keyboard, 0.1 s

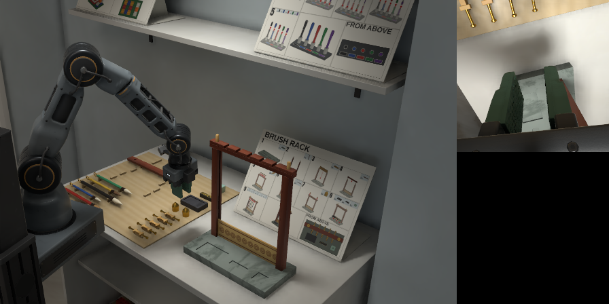R -125 822 1442, 1 98 17, 67 -14 73, 25. Base. Camera 986, 1 43 90, 100 -2 0

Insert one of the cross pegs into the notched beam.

> a4 f19 w11 j2 x1
